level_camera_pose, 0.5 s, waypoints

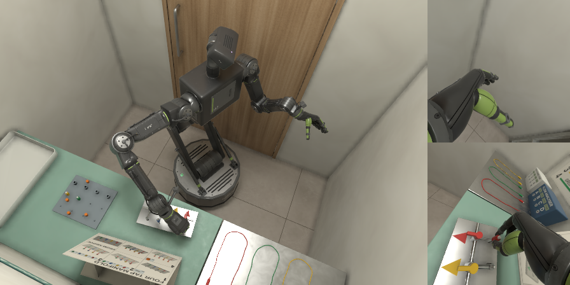R -100 1484 401, 0 100 0, 83 0 -56, 1, tips 15 35 124, 16 58 125, 6 44 67, -10 41 58, -21 40 53. L 578 1359 852, 34 49 -80, -90 -9 -43, 96, tips 15 12 123, 21 -106 124, 4 -106 125, -13 -107 122, -28 -104 102. Base. Camera 1542, 3 86 50, 100 -3 0
R475871350500600500583500444001t500500500i500500500m500500500r500500500l500500500 L644840463534549420410491457096t500500500i500500500m500500500r500500500l500500500 B500500500

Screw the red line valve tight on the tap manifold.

R475871350500600500560500420000t502516494i503484494m500501497r500501499l500501498
